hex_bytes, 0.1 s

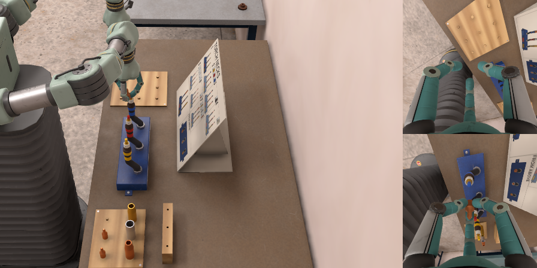R -206 1149 1283, 0 100 -1, 79 0 -61, 12, tips 0 -13 146, 11 7 145, -14 7 147. L -263 1130 1542, 0 100 0, 100 0 4, 35, tips 0 26 146, 22 -13 146, -22 -13 146. Base. Camera 1375, 2 72 69, 100 -3 0

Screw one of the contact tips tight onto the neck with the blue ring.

84B7DC827820806795FFF80080080080080080080A7FC7F38047FD800800800800C02800800800800800800800800800800800800
